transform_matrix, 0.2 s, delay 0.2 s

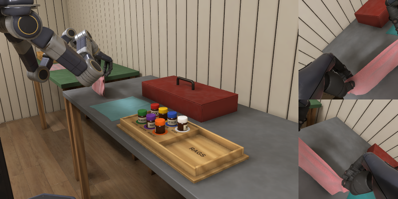R 498 104 139, 0 8 -100, 99 13 1, 0, tips 16 37 125, 21 50 126, 4 49 125, -13 47 122, -27 49 109. L 511 298 137, -1 -8 -100, -96 27 -1, 0, tips 15 -35 124, 20 -50 125, 5 -48 125, -13 -47 121, -28 -49 109. Base. Camera -86 -1291 474, 50 80 -32, 84 -54 -4
right matrix: -0.128 0.992 0.000 0.498 0.988 0.128 0.081 0.104 0.081 0.010 -0.997 0.139; gripper: 0.000; thumb: 0.016 0.037 0.125; index: 0.021 0.050 0.126; middle: 0.004 0.049 0.125; ring: -0.013 0.047 0.122; little: -0.027 0.049 0.109
left matrix: -0.272 -0.962 -0.012 0.511 -0.959 0.272 -0.083 0.298 0.083 -0.011 -0.997 0.137; gripper: 0.000; thumb: 0.015 -0.035 0.124; index: 0.020 -0.050 0.125; middle: 0.005 -0.048 0.125; ring: -0.013 -0.047 0.121; little: -0.028 -0.049 0.109
base: 0.000 0.000 0.000

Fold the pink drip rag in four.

right matrix: -0.128 0.992 0.000 0.506 0.989 0.127 0.079 0.101 0.079 0.010 -0.997 0.129; thumb: 0.017 0.055 0.118; index: 0.020 0.040 0.122; middle: 0.004 0.045 0.122; ring: -0.013 0.048 0.122
left matrix: -0.270 -0.963 -0.011 0.518 -0.959 0.270 -0.081 0.299 0.081 -0.011 -0.997 0.127; thumb: 0.017 -0.052 0.118; index: 0.020 -0.039 0.121; middle: 0.004 -0.044 0.122; little: -0.027 -0.049 0.109
